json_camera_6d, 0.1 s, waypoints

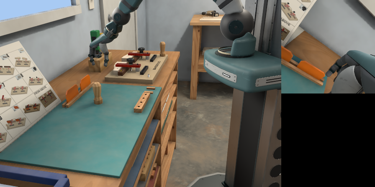R -187 -138 1230, 1 93 36, -91 -14 39, 30, tips 15 16 124, 15 78 126, 6 44 74. Base. Camera 1284, -3 -92 -39
{"arm": {"position": [-0.187, -0.138, 1.230], "rotation": [-0.413, 0.331, -0.848, -0.911, -0.136, 0.390], "gripper": 0.030, "thumb": [0.015, 0.016, 0.124], "index": [0.015, 0.078, 0.126], "middle": [0.006, 0.044, 0.074]}, "base": [0.000, 0.000, 0.000]}

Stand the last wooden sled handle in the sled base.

{"arm": {"position": [-0.188, -0.114, 1.181], "rotation": [-0.307, 0.353, -0.884, -0.951, -0.092, 0.294], "gripper": 0.031, "thumb": [0.015, 0.015, 0.124], "index": [0.016, 0.078, 0.126], "middle": [0.006, 0.044, 0.073]}, "base": [0.000, 0.000, 0.000]}
